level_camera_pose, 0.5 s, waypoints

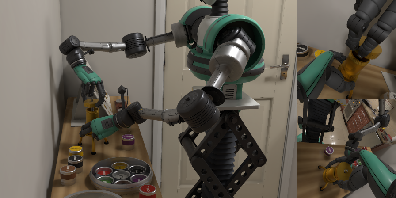R -204 443 1398, -6 100 -1, 84 5 -54, 51, tips 15 13 125, 24 79 125, 6 79 125, -10 43 56, -22 42 51. L -200 559 1396, -38 58 72, 87 -5 49, 60, tips 15 -12 125, 24 -85 126, 6 -90 126, -10 -43 56, -22 -41 51. Base. Camera 633, 0 30 96, 100 -2 0
R449611600494600499584505446051t500500500i500500500m500500500r500500500l500500500 L450640599462558572587495549060t500500500i500500500m500500500r500500500l500500500 B500500500

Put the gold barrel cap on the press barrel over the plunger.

R449616600494600499584504446037t502524496i499488499m500489498l501499501 L450640599462558572587495549046t500490499i499504500m500506499l501500500
